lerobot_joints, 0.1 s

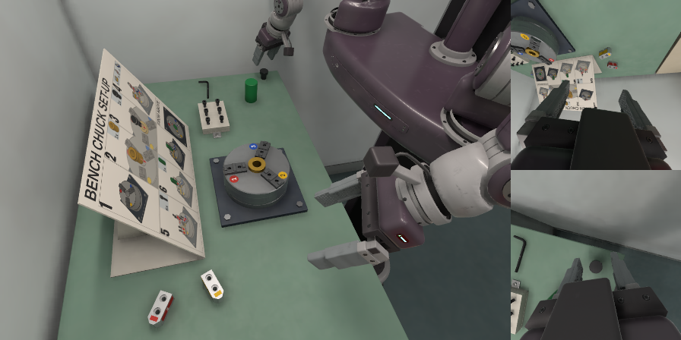R joints 73 27 53 112 0 -34 0, 148 -482 74, 11 -38 -92, -96 -28 0, 54. L joints 34 2 36 131 104 39 10, 365 232 248, 57 -34 -74, 57 82 6, 94. Torso joints 810. Base. Camera 545 384 624, -26 -58 -77, -93 37 4
{"right_j1.pos": 73.3, "right_j2.pos": 26.5, "right_j3.pos": 52.7, "right_j4.pos": 111.7, "right_j5.pos": 0.2, "right_j6.pos": -34.4, "right_j7.pos": 0.4, "right_grip.pos": 58, "left_j1.pos": 34.2, "left_j2.pos": 2.4, "left_j3.pos": 36.0, "left_j4.pos": 131.5, "left_j5.pos": 103.6, "left_j6.pos": 38.5, "left_j7.pos": 9.8, "left_grip.pos": 100, "t1.pos": 810.2, "forward.pos": 0.0, "left.pos": 0.0, "turn_left.pos": 0.0}

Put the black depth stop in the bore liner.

{"right_j1.pos": 72.5, "right_j2.pos": 29.1, "right_j3.pos": 54.3, "right_j4.pos": 109.8, "right_j5.pos": 0.0, "right_j6.pos": -36.8, "right_j7.pos": 0.3, "right_grip.pos": 58, "left_j1.pos": 34.2, "left_j2.pos": 2.4, "left_j3.pos": 36.0, "left_j4.pos": 131.5, "left_j5.pos": 103.6, "left_j6.pos": 38.5, "left_j7.pos": 9.8, "left_grip.pos": 100, "t1.pos": 810.2, "forward.pos": -0.1, "left.pos": 0.0, "turn_left.pos": 0.0}
